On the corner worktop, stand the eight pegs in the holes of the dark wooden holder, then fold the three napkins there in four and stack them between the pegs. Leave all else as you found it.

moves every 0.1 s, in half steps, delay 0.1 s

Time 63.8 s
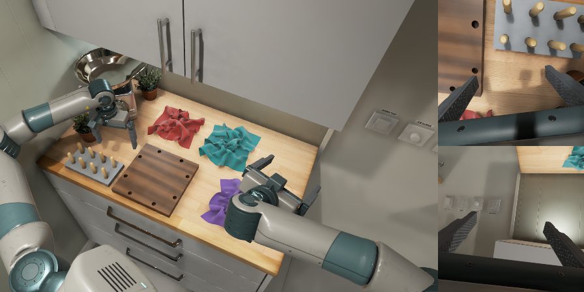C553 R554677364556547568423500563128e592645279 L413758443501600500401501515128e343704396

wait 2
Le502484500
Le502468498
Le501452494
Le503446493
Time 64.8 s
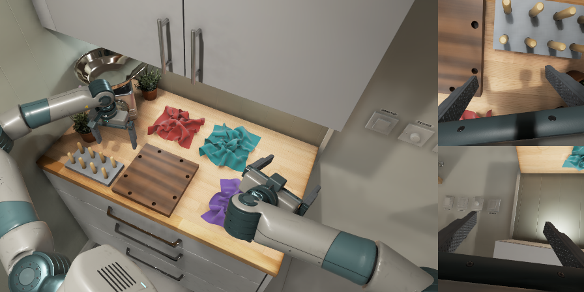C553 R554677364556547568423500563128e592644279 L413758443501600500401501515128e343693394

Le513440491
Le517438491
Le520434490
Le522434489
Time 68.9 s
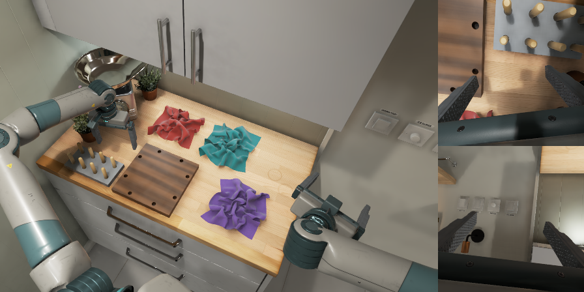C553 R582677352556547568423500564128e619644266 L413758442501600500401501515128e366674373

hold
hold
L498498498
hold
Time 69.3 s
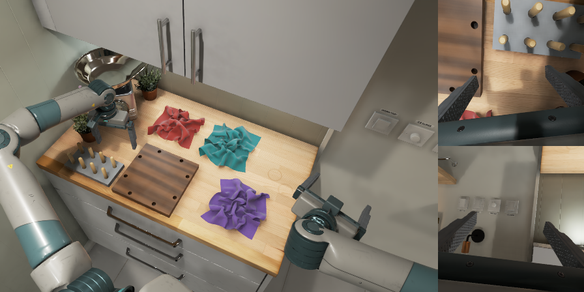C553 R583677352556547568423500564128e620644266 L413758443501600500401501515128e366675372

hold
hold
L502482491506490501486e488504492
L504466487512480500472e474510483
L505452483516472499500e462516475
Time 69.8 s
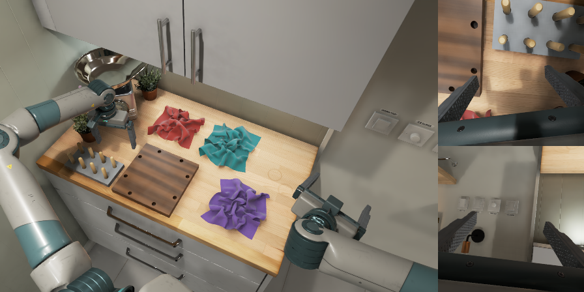C553 R583677352556547568423500564128e620644266 L413757443500600502401500513110e366675372

L504450479518470500485e460522473
L501462473521470502500e458530474
L497478466521468502485e456538474
L497492462521468504500e456544474
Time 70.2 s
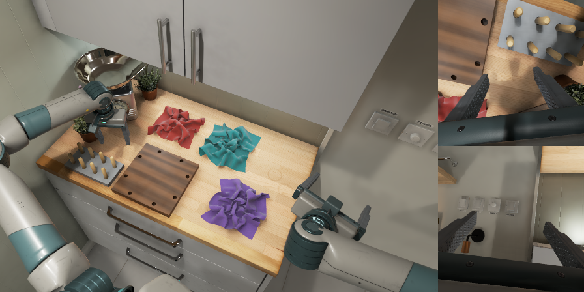C553 R582677352556547568423500564128e620645266 L413751439499599512400499497071e359678368

L494496460521468504485e461546477
L494496458521468504500e466546480
L494496458521468504485e470544483
L493496456521468504500e475544487
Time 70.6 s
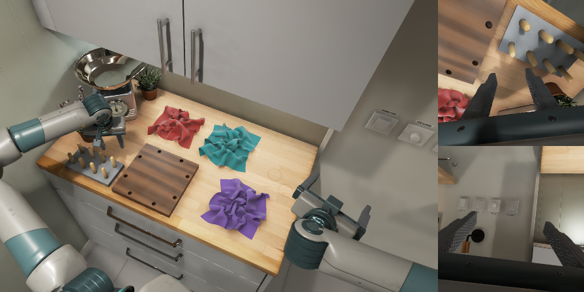C553 R582677352556547568423500564128e620645266 L412750433494597523402499479041e352685363

L494498458521470504500e479538488
L496496470515478503500e486526493
L498496482e496512499
Le500502502
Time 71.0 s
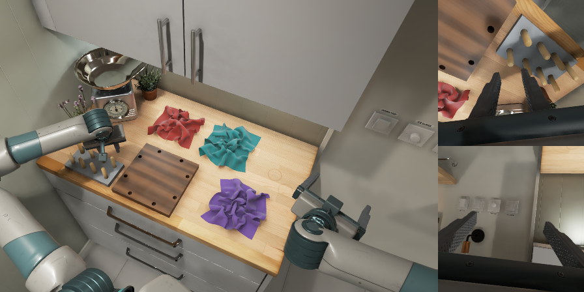C553 R582677352556547568423500564128e620645266 L411750428488594532406500465040e348692361

hold
hold
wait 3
L501496494
hold
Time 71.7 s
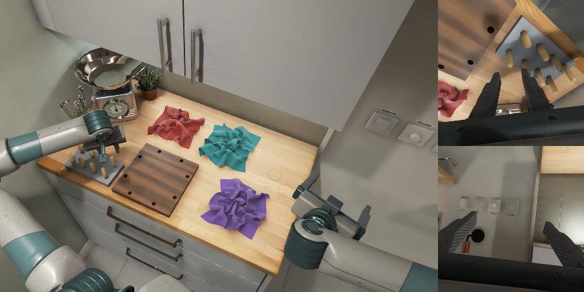C553 R582677352556547568423500564128e620644266 L411750427488594532407500464040e348692361

hold
L501496496
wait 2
L502510498
L502524498500500500497e499518504
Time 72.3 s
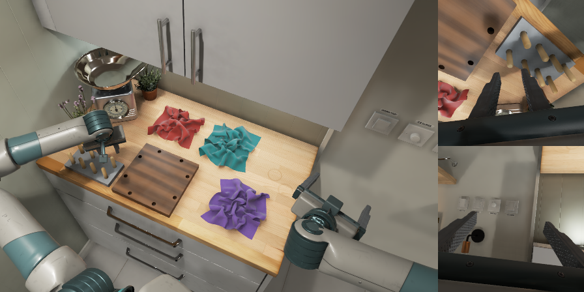C553 R582677352556547568423500564128e620644266 L411750427488594532407500464040e348692361

L499538496
L500542498
L500542498
L501542496
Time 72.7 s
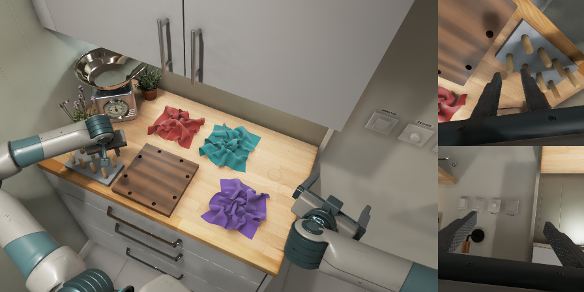C553 R582677352556547568423500564128e620645266 L411756427487594531407500464037e347695361

L501536496
L501530496502500500497
L502524498
L500520498
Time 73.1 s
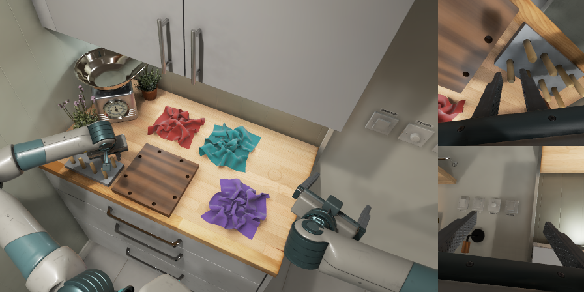C553 R582677352556547568423500564128e620645266 L411762427487594532407500464034e347697361

L500514498
hold
hold
L502498498
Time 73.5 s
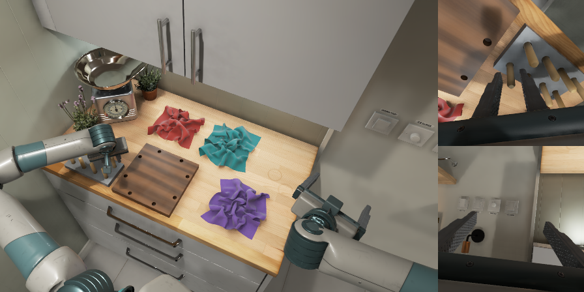C553 R582677352556547568423500564128e620645266 L411764427488594532407500464034e347698361

hold
hold
hold
L502496498500500500466
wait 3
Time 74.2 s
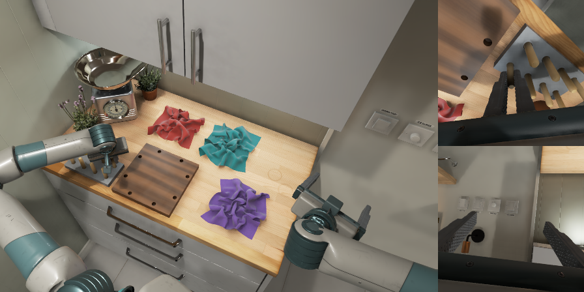C553 R582677352556547568423500564128e620645266 L411764427488594532407500464013e347698361

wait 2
L499488496
L499476496
L501466496
L504460497
L514442499
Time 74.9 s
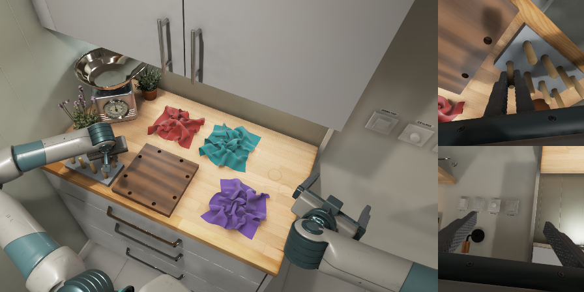C553 R582677352556547568423500564128e620645266 L411762427488594532407500464013e346698361

L529424502
L560426506e549440539
L587442509
L615466514500502502500
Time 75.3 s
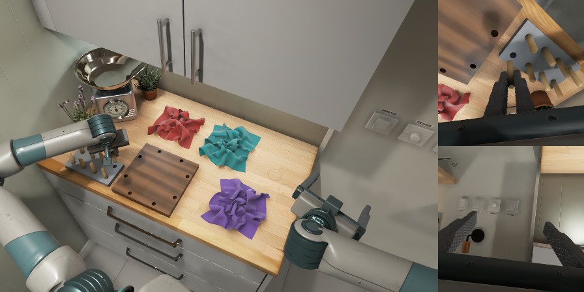C553 R582677352556547568423500564128e620645266 L414752427488594532407500464013e349693363

L627484516
L636494516
L636498516e616448571
L636500516e621452566
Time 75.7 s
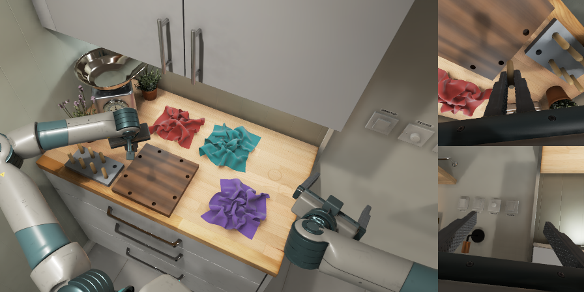C553 R583677352556547568423500564128e620645266 L433748430487594532407499464013e364683374

L636500516
L638500516
L635502514
L625514514
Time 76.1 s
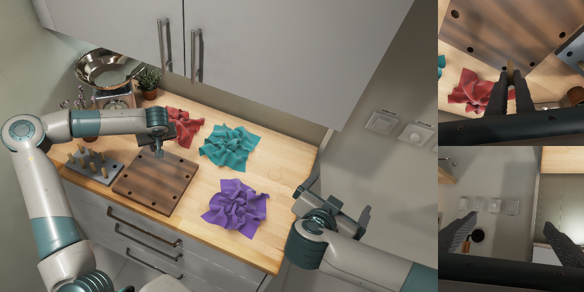C553 R583677352556547568423500564128e620644266 L454749433487594532407499464013e383676384

L606526512
L573534508e572504527
L539534502
L512524500
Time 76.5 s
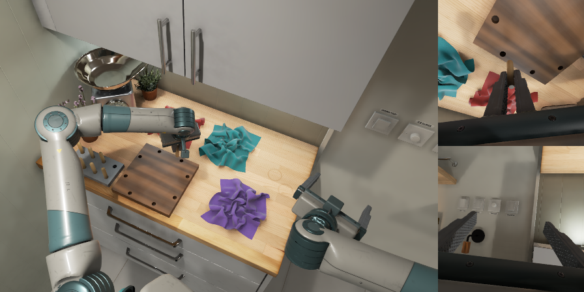C553 R583677352556547568423500564128e620644266 L472752435487594532407499464013e400675391

L502512498
hold
hold
L500500498
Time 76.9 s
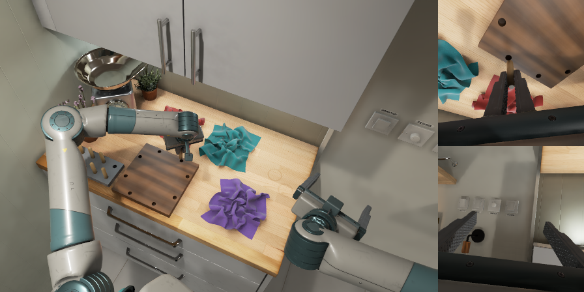C553 R583677352556547568423500564128e620644266 L474755435487594532407500464013e402675391

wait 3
L498498498
hold
hold
L500512500500498500500
L500522502500498498500
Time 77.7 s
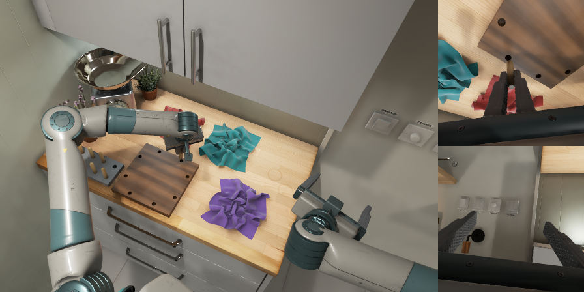C553 R583677352556547568423500564128e620644266 L474755436487594532407500464013e402676392

L500526502
L500522502
L500516500
L500512498
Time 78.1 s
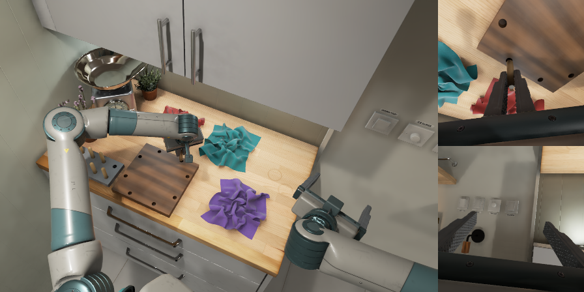C553 R583677352556547568423500564128e620644266 L474759436488594531407500464013e402678392

L500512498
L500514498
L498516498
L498518498
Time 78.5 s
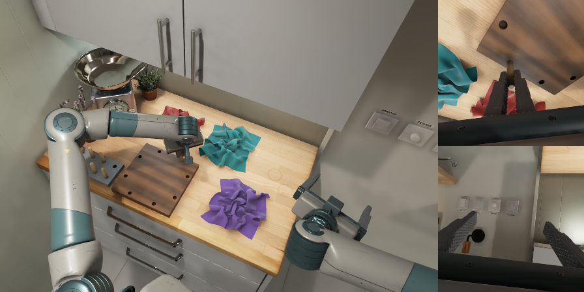C553 R583677351556547568423500564128e620644266 L474762436488594532407500464013e402679393

L498516498
L498514498
L500510498
hold
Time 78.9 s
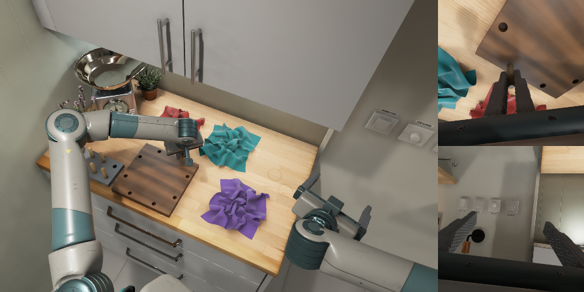C553 R583677352556547568423500564128e620644266 L474764436488594531407501464013e402680393

hold
hold
hold
L498500498500500500522
hold
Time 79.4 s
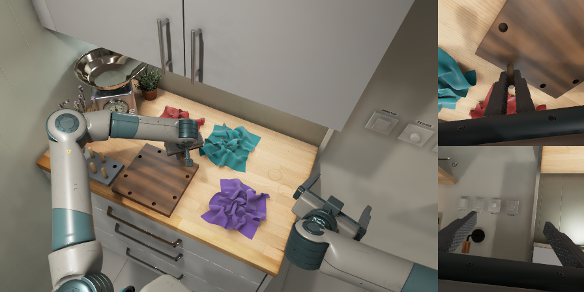C553 R583677352556547568423500564128e620644266 L474764436488594532407500464013e402680393

L498498498
hold
hold
hold
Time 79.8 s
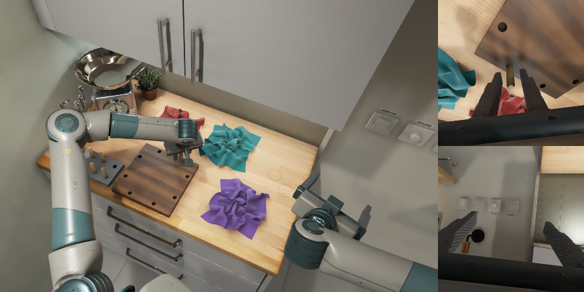C553 R583677352556547568423500564128e620644266 L474765436488594532407500464035e402681393

hold
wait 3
L500478498
L500454498
L491422496
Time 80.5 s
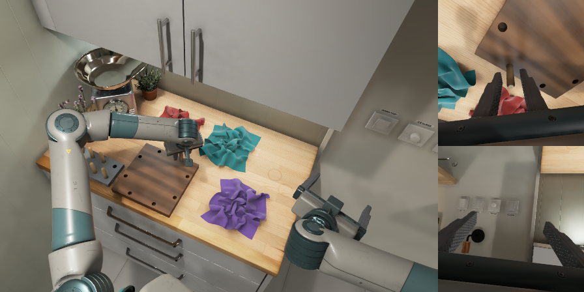C553 R583677352556547568423500564128e620644266 L474764436488594532407500464035e402680393

L478404490500500502500e479456478
L443412479e447462468
L410434469e415478460
L380462460e387502453
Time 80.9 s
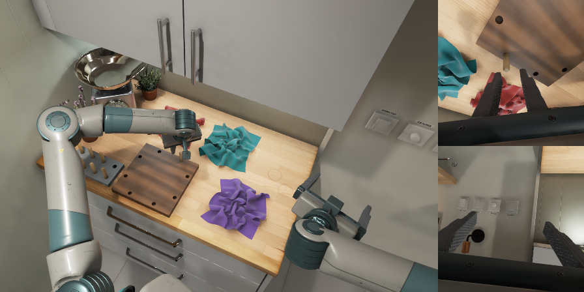C553 R583677352556547568423500564128e620644266 L471751435488594532407500464035e399674390

L365482457e373518447
L361494456e370530442
L359498454e371540436
L360500452e374548429
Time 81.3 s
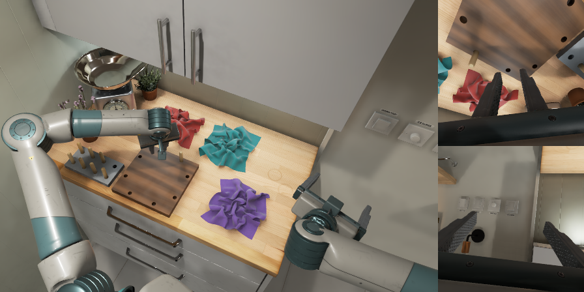C553 R583677352556547568423500564128e620644266 L452747429488594532407500464035e379676382

L362498452e375556423
L362498452e382566419
L362500454e390574416
L367506455e399580414
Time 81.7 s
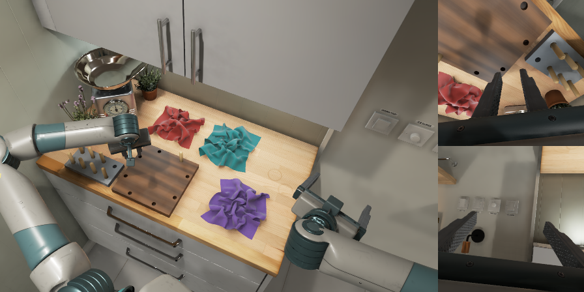C553 R583677352556547568423500564128e620645266 L430747422488594532407501464035e358684370

L378516459
L406536468
L436556476
L467566486
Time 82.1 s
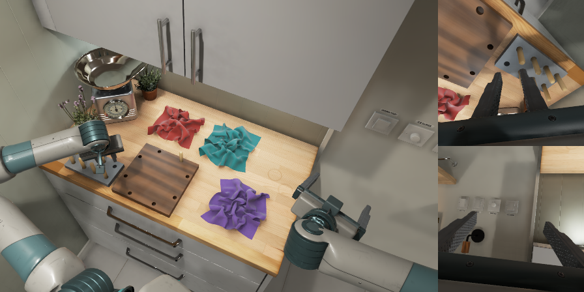C553 R582677352556547568423500564128e620645266 L410749416488594532407501464035e343698356

L486566493
L495560497
L497552496
L499534496
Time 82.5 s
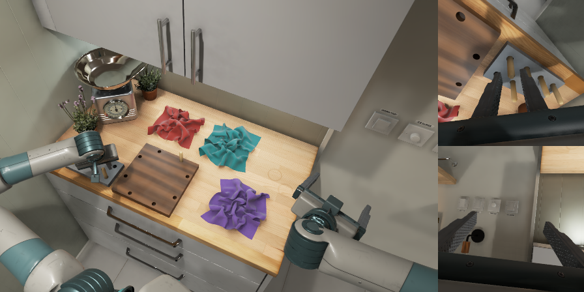C553 R583677352556547568423500564128e620645266 L406760415487594532407500464035e340704353

L501518496
L502504498
hold
hold
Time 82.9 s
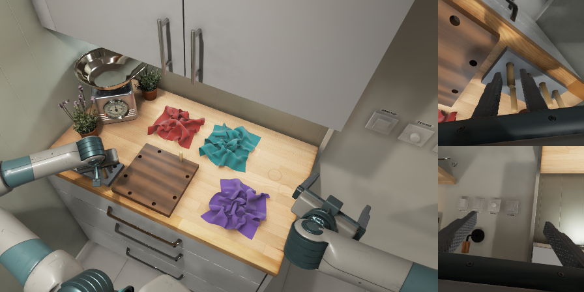C553 R582677352556547568423500564128e620645266 L405764415487594532407500464035e340705352

hold
hold
hold
L504496497
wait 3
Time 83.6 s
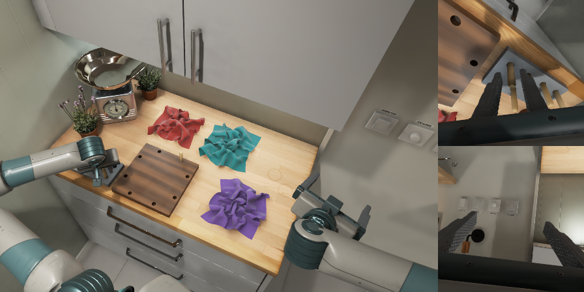C553 R582677352556547568423500564128e620645266 L406764415487594532407500464035e340705353

hold
L499498496500500500465
hold
hold
L499498496
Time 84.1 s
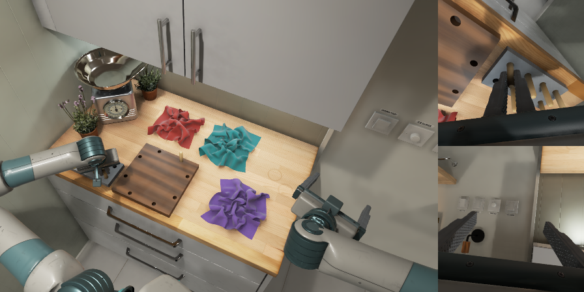C553 R582677352556547568423500564128e620645266 L405764415487594532407500464013e340705353

hold
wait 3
L502482498500502498500
L502466498
L504446497
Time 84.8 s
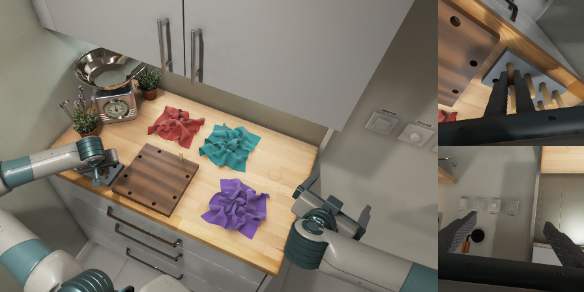C553 R582677352556547568423500564128e620645266 L405763415488594532407500464013e339705352

L510434498
L538434499e527450531
L571442500e547430554
L604460502e569408572
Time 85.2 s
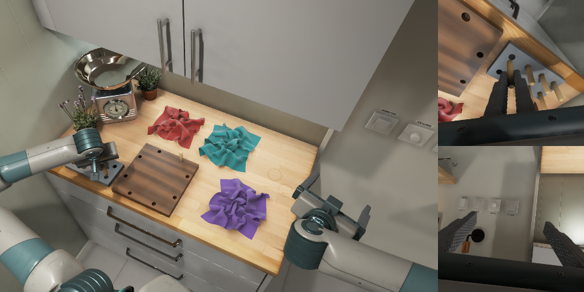C553 R582677352556547568423500564128e620645266 L408754415489594532407501464013e340703353

L625476504
L637488504
L641494503
L645496502
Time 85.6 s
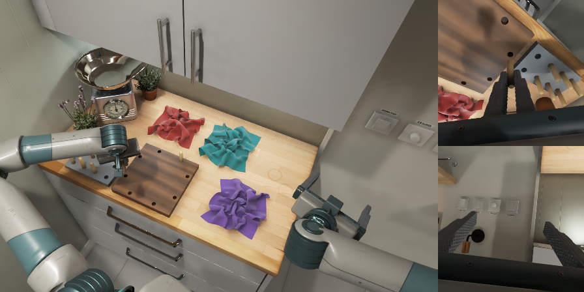C553 R583677352556547568423500564128e620645266 L427750416488594532407500464013e353688365

L645498502e628434579
L645498502502500498500
L643498502
L643498502
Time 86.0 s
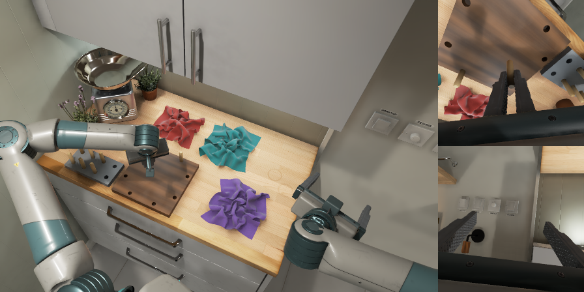C553 R583677352556547568423500564128e620645266 L450750416488594532407500464013e373677378

L643498502e641464554
L637500504e637470544
L623506502
L590520501
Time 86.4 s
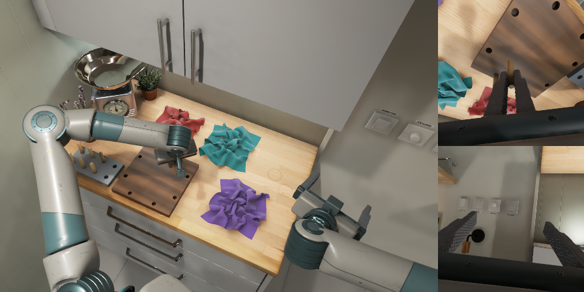C553 R583677352556547568423500564128e620644266 L472750417488594532407500464013e395671387

L555532499
L524528499
L506518499
hold
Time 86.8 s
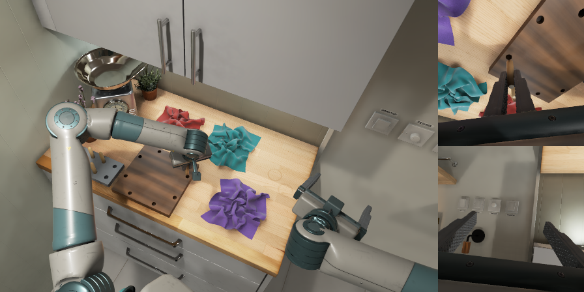C553 R583677352556547568423500564128e620644266 L481755417488594532407500464013e406671391

hold
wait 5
L498498498
hold
hold
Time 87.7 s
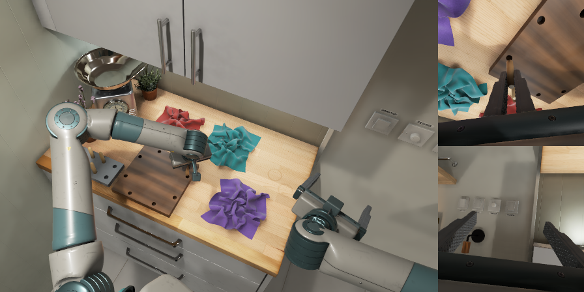C553 R583677352556547568423500564128e620645266 L481755417488594532407501464013e407672391

L500512500500500502500
L500524502
L500528502
L500522502
L500514500
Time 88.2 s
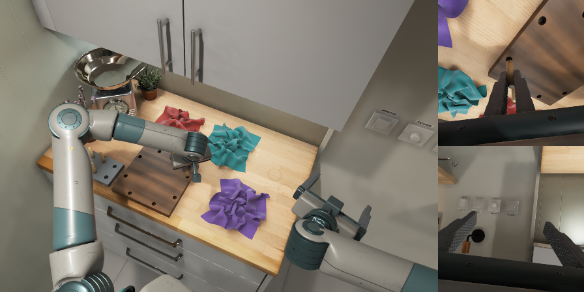C553 R583677352556547568423500564128e620645266 L481758418487594532407500464013e407673392

L500510498
L498512498
L498514498
L498514498
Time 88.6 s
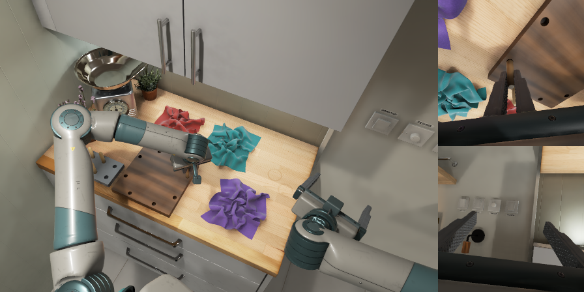C553 R583677352556547568423500564128e620644266 L481761418488594532407500464013e408675393

L500514498
L500514498
L500514498
L500510498
